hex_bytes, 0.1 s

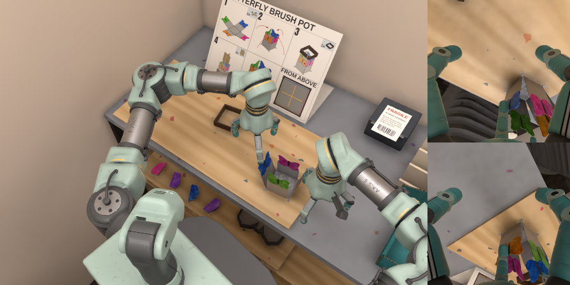R 213 982 484, 0 100 0, -96 0 27, 117, tips 0 -63 147, 54 31 147, -60 45 144. L 59 982 690, 0 100 -1, 86 1 51, 116, tips 0 63 147, 54 -32 146, -67 -28 145. Base. Camera 1068, -5 82 57, 100 6 0

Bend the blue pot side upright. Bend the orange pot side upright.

80080080080080080032480080080080080080081D7E480D80080080080080080034980080080080080080081D7FB803800800800
